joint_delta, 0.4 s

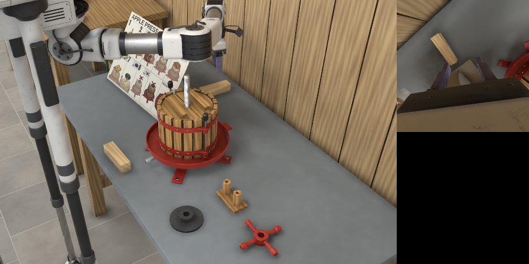R joints 43 93 -98 97 -90 81 73, 780 37 171, 5 -2 -100, -34 -94 0, 60. Torso joints 685. Base. Camera -100 -1236 1048, 42 67 -61, 85 -53 0

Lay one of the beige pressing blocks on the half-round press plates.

R408462479422503493378500 B500500500
